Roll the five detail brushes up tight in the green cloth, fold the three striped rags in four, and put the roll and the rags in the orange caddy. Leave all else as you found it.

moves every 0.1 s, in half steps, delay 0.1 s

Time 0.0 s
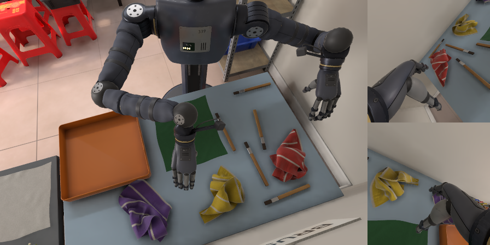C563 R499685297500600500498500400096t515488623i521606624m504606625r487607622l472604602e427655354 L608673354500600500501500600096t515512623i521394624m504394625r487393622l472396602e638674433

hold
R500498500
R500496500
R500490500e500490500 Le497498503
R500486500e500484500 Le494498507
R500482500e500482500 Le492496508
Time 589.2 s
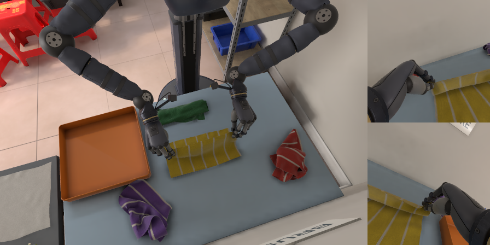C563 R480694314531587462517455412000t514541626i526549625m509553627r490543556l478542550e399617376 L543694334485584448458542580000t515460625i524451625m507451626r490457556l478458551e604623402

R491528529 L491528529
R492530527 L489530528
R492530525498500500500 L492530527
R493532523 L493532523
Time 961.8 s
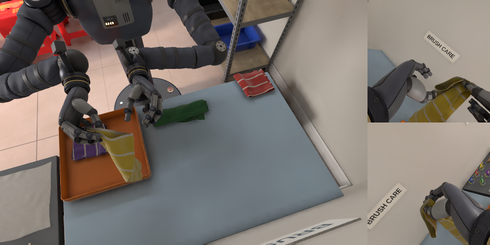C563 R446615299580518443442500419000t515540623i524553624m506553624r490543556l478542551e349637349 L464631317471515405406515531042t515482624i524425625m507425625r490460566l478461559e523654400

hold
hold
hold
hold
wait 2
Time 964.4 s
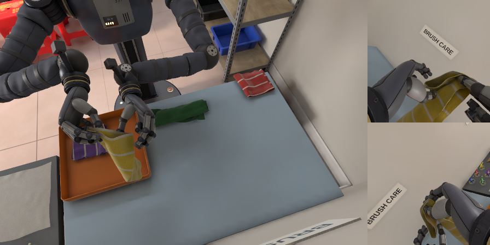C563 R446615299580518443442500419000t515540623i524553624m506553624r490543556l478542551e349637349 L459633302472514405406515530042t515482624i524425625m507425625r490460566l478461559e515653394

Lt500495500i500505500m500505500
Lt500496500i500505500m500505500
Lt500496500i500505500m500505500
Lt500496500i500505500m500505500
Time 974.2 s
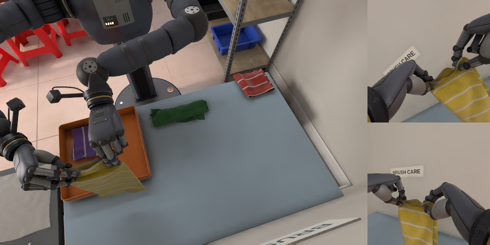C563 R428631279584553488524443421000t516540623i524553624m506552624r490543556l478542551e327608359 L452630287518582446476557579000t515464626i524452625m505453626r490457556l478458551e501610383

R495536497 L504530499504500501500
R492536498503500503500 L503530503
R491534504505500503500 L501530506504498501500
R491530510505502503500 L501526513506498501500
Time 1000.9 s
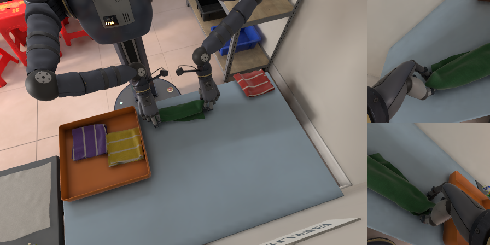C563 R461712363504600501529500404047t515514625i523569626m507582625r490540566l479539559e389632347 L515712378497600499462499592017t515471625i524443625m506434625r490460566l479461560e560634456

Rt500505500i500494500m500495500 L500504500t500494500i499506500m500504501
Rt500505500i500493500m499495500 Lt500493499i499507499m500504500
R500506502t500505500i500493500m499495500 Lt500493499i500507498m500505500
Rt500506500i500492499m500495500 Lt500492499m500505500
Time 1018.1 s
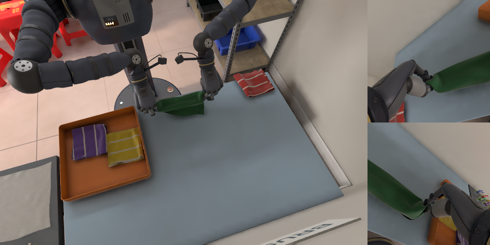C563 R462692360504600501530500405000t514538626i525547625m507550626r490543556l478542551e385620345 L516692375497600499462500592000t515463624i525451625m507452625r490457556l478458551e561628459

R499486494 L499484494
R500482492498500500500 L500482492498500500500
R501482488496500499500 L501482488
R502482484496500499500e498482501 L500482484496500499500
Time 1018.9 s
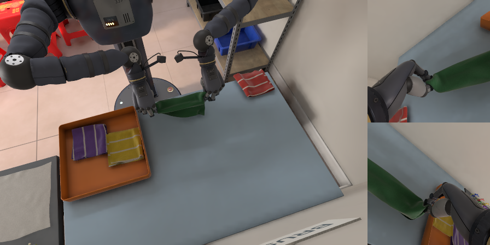C563 R462685354504600497530496405000t514538626i525547625m507550626r490543556l478542551e383615345 L516685370498600495462504593000t515463624i525451625m507452625r490457556l478458551e561627456

R499490469494500499500 L499490467e499492471
R500494465494500499500 L498492465494500499500
R500496463494500499500 L498496463494500499500
R498498463494500499500 L498498463494500499500
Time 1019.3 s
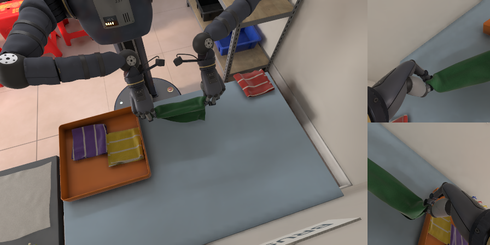C563 R462683347506600493530491405000t514538626i525547625m507550626r490543556l478542551e380613345 L516683362499600491462508592000t515463624i525451625m507452625r490457556l478458551e561626450

R498498463495500497500 L498498463494500499500
R498500463495500497500e490496500 L498498463494500499500
R498500463 L498498463494500499500
R499496461494500499500 L498500463494500499500
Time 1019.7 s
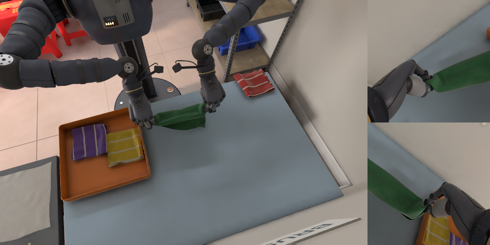C563 R462683339507599489530487406000t514538626i525547625m507550626r490543556l478542551e377613345 L516683354500599487463512592000t515463624i525451625m507452625r490457556l478458551e559627444

R498498463494500499500 L498500463494500499500
R498498463494500499500 L498498463494500499500
R498498463494500499500 L498496463495500497500
R496498462495500497500 L496498462495500497500
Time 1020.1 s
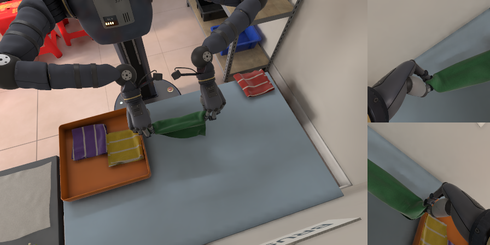C563 R462683330508599485530483406000t514538626i525547625m507550626r490543556l478542551e375614345 L516683345501599483463516591000t515463624i525451625m507452625r490457556l478458551e558628438

R494500464495500497500e492500500 L494498464494500499500
R492500463e494498501 L492498463494500499500
R494498466496500499500e492500500 L492498465494500499500
R492498465494500499500e490502500 L492500465
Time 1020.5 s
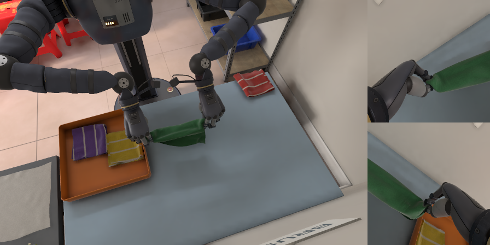C563 R461683322509598482530480407000t514538626i525547625m507550626r490543556l478542551e373614345 L515682337503598480463520591000t515463624i525451625m507452625r490457556l478458551e556629432

R490498465495500497500e484498500 L490500465496500499500
R488498464497500497500e484500500 L486500464494500499500
R486498464496500499500 L486500464494500499500
R485500466494500499500 L486498464
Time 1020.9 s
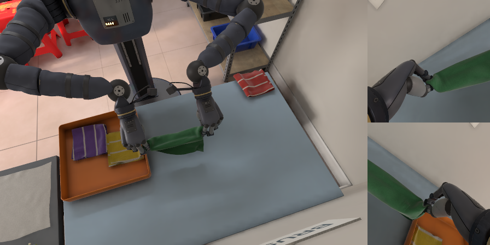C563 R459682314511597479529476407000t514538626i525547625m507550626r490543556l478542551e370614345 L513683329504597476463523590000t515463624i525451625m507452625r490457556l478458551e553631426

R485500466 L485498466496500499500
R485500466496500499500 L485498466495500497500e482500469
R486498464496500499500 L483500465495500497500e482496469
R485500466496500499500 L485500466496500499500e482500471
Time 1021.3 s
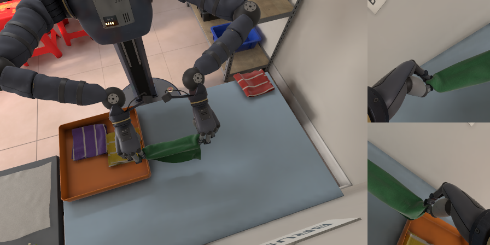C563 R456682306511596475529473408000t514538626i525547625m507550626r490543556l478542551e366615345 L510682321505596474463526589000t515463624i525451625m507452625r490457556l478458551e549631419

R483498465495500497500 L485498466496500499500
R483500465 L483498465494500499500
R485500466496500499500 L483500465
R485500466496500499500e494498501 L483500465496500499500t502483494
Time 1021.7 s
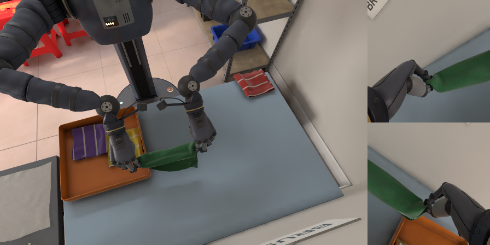C563 R452682298513595473529470409000t514538626i525547625m507550626r490543556l478542551e363616345 L506682313506595470464530588000t515463624i525451625m507452625r490457556l478458551e545632413

R483500467496500499500 L483500467496500499500
R481498469496500499500 L480500471496500499500
R478500472496502499500 L478500472496500499500
R477500474496500499500 L476498472496500499500
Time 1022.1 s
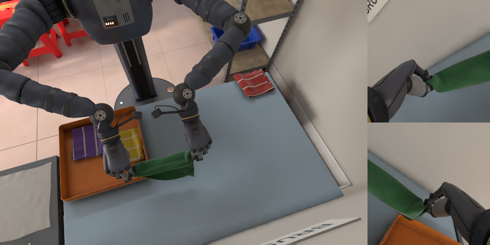C563 R449682290513594470529467410000t514538626i525547625m507550626r490543556l478542551e361616345 L503683306506595468464532588000t515463624i525451625m507452625r490457556l478458551e540633407

R475500476 L475498474496500499500
R473498475499500498500 L472498477
R470498479e481496504 L470500479498500500500
R468498480496500499500 L468500480496500499500
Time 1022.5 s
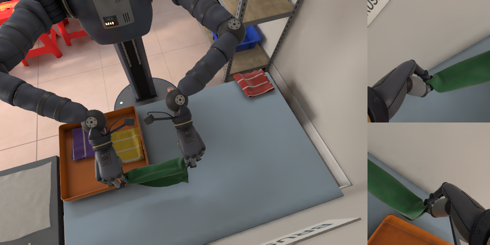C563 R443682285514594468529466411000t514538626i525547625m507550626r490543556l478542551e357617346 L497682300507594466464534587000t515463624i525451625m507452625r490457556l478458551e535635402

R467498482 L467498482e474496478
R467500484 L467498484
R465500484 L465498484
R465502484498500500500 L465500484498500500500
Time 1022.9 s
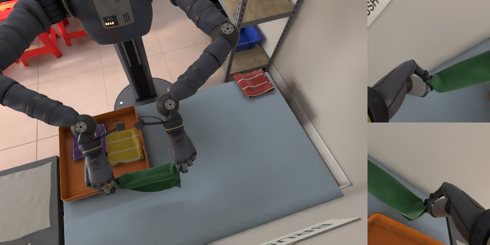C563 R436682281514593467528464411000t514538626i525547625m507550626r490543556l478542551e352617347 L490682296507593465464536586000t515463624i525451625m507452625r490457556l478458551e529635397

R465500484 L465500484
R465500484 L465500484
R464498486 L464500486498500500500
R464500488e475496509 L464500488
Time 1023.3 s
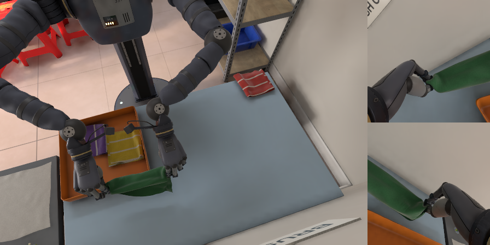C563 R428682277514593466528463412000t514538626i525547625m507550626r490543556l478542551e346617348 L482683292507593464464536586000t515463624i525451625m507452625r490457556l478458551e522636393

R464500488498500500500e482494506 L464500488
R464500488 L464500488
R464500488 L463500490
R462500487 L461500489e469494485
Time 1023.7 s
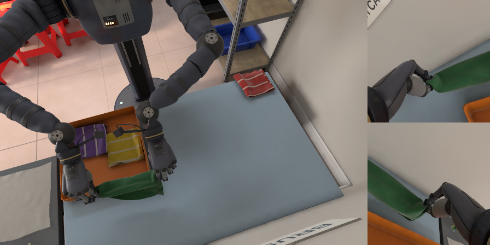C563 R420683274514593465528462412000t514538626i525547625m507550626r490543556l478542551e342617350 L474683289507593463464537586000t515463624i525451625m507452625r490457556l478458551e516637389

R463500490 L463500490e467498484
R463500491 L463500490e466502486
R463500491 L463502491e464504486
R463500490 L463502491e466502488
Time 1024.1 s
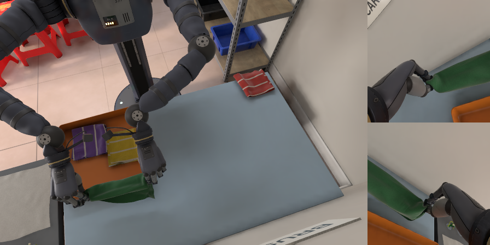C563 R412683272515593465528462412000t514538626i525547625m507550626r490543556l478542551e337617352 L466683287508593463464537586000t515463624i525451625m507452625r490457556l478458551e508637386

R465502490 L463502491e466500488
R467502492 L467500490
R471500493 L471498491
R473498492 L473500494
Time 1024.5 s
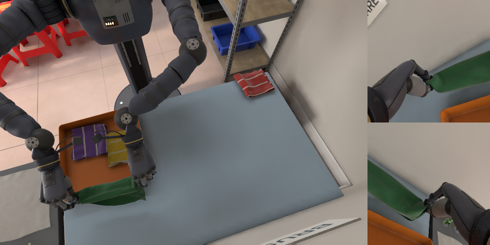C563 R404683269514593465528462412000t514538626i525547625m507550626r490543556l478542551e332617354 L459683285508593463464537586000t515463624i525451625m507452625r490457556l478458551e501637383

R479500495 L477502495
R482502496 L482500496
R486502497 L486498497
R490500498 L490498498
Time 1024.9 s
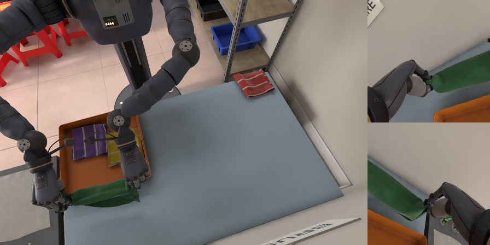C563 R399683268514593465528462412000t514538626i525547625m507550626r490543556l478542551e330617356 L453684284508593463464537586000t515463624i525451625m507452625r490457556l478458551e496638382

R494498499 L494500499
R496498499 L496500499
hold
hold
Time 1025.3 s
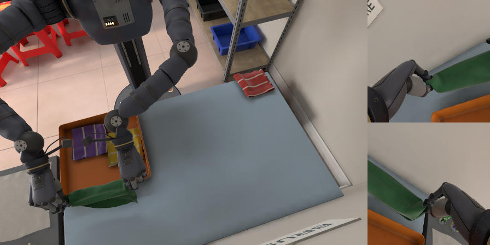C563 R398684267514593465528462412000t514538626i525547625m507550626r490543556l478542551e329617356 L452684283508593463464537586000t515463624i525451625m507452625r490457556l478458551e494638382

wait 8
R501500502 L500500502
R499500504 L499500504
R499502506 L498502508
R498502510 L496502509
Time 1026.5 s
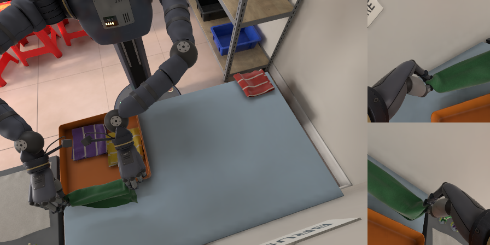C563 R398684268514593465528462412000t514538626i525547625m507550626r490543556l478542551e329617356 L452684283508593463464537586000t515463624i525451625m507452625r490457556l478458551e494638382

R497504512 L495504511
R497504514 L497506514
R496506516502500500500 L496508518
R496508518 L496508519502500500500
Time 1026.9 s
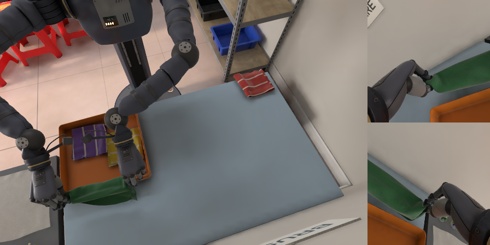C563 R397685270514593465528462412000t514538626i525547625m507550626r490543556l478542551e327618357 L451685286508593463464537586000t515463624i525451625m507452625r490457556l478458551e495639382

R494508519e490500506 L494508519
R493510521e490502506 L494508519
R494508519502502500500 L493508521
R496510519 L495508521502500499500
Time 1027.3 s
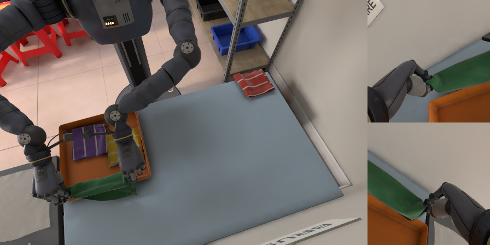C563 R396687275514593466528463411000t514538626i525547625m507550626r490543556l478542551e325618359 L450687290507593464464536586000t515463624i525451625m507452625r490457556l478458551e497640383

R496508519 L496508519
R493510521 L493510521
R494510519 L493510521e506500501
R496510519502500500500 L494510519502500500500
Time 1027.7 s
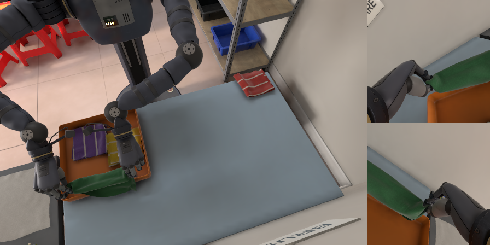C563 R394689279514593467528464411000t514538626i525547625m507550626r490543556l478542551e322620361 L448689295508593465464536586000t515463624i525451625m507452625r490457556l478458551e499641384

R496510519 L496508519
R494510519 L493510521
R494510519 L494510519
R494510519 L494512517502500500500
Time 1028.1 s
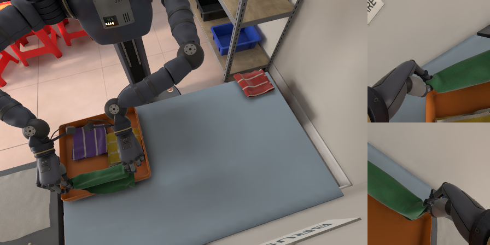C563 R393691283513594467528465411000t514538626i525547625m507550626r490543556l478542551e320621362 L447691299508594465464535587000t515463624i525451625m507452625r490457556l478458551e500642384

R496512516502500500500 L496512516
R497514514 L497514514
R497516512 L498516510
R498518510 L498518508
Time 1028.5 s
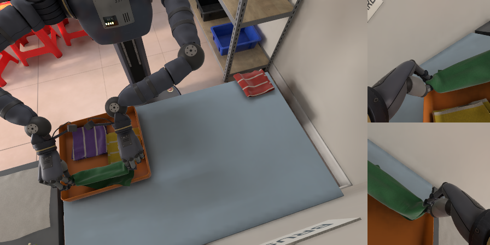C563 R392694286513594468528466410000t514538626i525547625m507550626r490543556l478542551e318623364 L446694302507594466464534587000t515463624i525451625m507452625r490457556l478458551e500644385

R499520506 L496520507
R499522504 L499520506
R500518502 L500518502
R500518502e505504497 L500518502e498504501
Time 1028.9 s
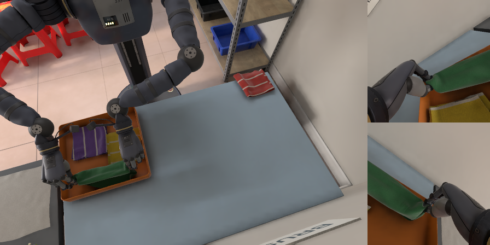C563 R392699287513594468528466410000t514538626i525547625m507550626r490543556l478542551e318625364 L446699303508594466464534587000t515463624i525451625m507452625r490457556l478458551e500646386

R500514502 L500516502e500502502
R501512502 L500512502e498504501
R500510502 L500510502e500504502
R500506500 L500506500
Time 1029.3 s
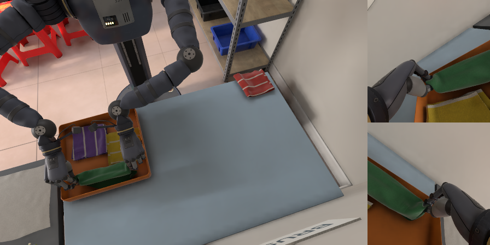C563 R392702288513594468528466410000t514538626i525547625m507550626r490543556l478542551e319626363 L445702304508594466464534587000t515463624i525451625m507452625r490457556l478458551e499648386

R500502500 L500502500
hold
R500500502
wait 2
L500500500
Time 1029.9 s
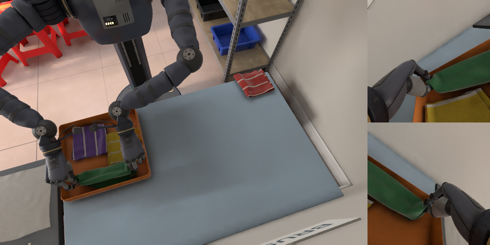C563 R392703288513594468528466410000t514538626i525547625m507550626r490543556l478542551e319627363 L445703304508594466464534587000t515463624i525451625m507452625r490457556l478458551e499648386

hold
R500500500
R500502500 L500502500
R502504500 L500504502
R502506500 L500506502501500502500
R500508500502500500500 L500508500
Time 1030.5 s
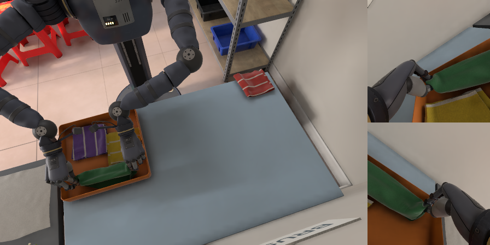C563 R392703288513594468528466410000t514538626i525547625m507550626r490543556l478542551e319627363 L445703304508594466464534587000t515463624i525451625m507452625r490457556l478458551e499648386

R500508502 L500510500
R500510502 L500510502
R500512500 L500510502502500500500
R500510500502498499500 L500510502
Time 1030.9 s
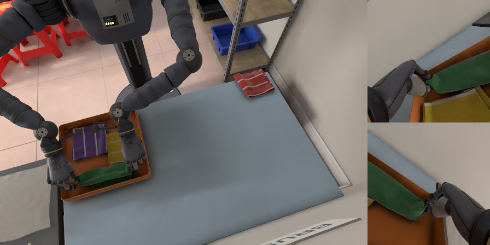C563 R391705288513594469528467410000t514538626i525547625m507550626r490543556l478542551e320628363 L445705304507594467464533587000t515463624i525451625m507452625r490457556l478458551e499649386

R500510500 L500512502
R500510500 L500512500
R502510500 L500510500
R502508500 L500508500
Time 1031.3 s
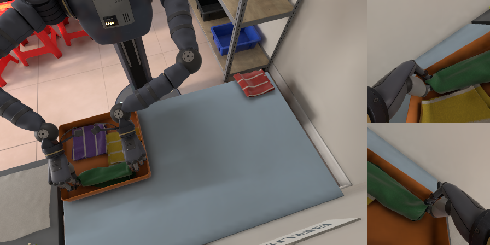C563 R391708288514594470528467410000t514538626i525547625m507550626r490543556l478542551e320629363 L445708304506594468464532587000t515463624i525451625m507452625r490457556l478458551e498651387

R500508500 L500506500
L500504500
R500504500 L500504500
hold
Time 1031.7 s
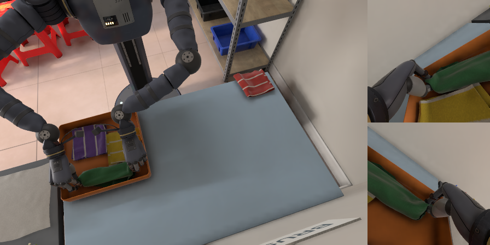C563 R391709288514594470528467410000t514538626i525547625m507550626r490543556l478542551e321630363 L445709304506594468464532587000t515463624i525451625m507452625r490457556l478458551e498652387

hold
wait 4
Rt503521493m499493496
Rt502513495i498499499m499499497r500499502l500499501 Lt501490496i498503498m499500498r500501502l500501501
Rt502499498i500510501m500510499r500499503l501498505 Lt501502499i499491501m500488500r500503504l500501503
